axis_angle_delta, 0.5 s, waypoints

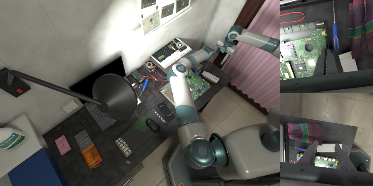R 699 -220 146, 0 1 -100, -87 -49 0, 56. L 682 -78 24, -1 0 -100, 45 -89 0, 4. Base. Camera 24 460 1131, 47 -4 -88, -19 -98 -5

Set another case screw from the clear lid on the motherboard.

right position: -0.1 0.0 0.0; rotation: 0.57 0.78 -0.26 0.4
left position: 0.0 0.0 -0.1; rotation: 0.55 -0.84 -0.02 0.5; gripper: 0.5
base: 0.0 0.0 0.0
